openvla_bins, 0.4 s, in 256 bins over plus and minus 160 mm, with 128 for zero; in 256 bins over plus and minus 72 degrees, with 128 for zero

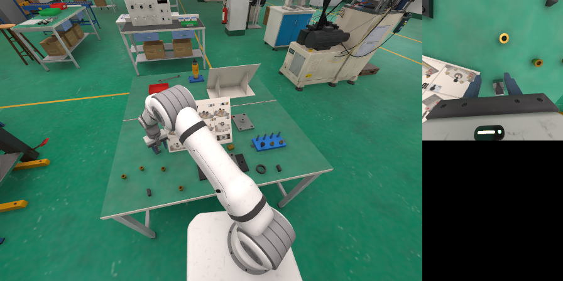R -293 50 885, 0 65 76, -82 44 -37, 52. Base. Camera 1601, 0 -65 -76

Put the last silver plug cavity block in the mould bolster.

90 118 171 128 124 124 120 128 128 128
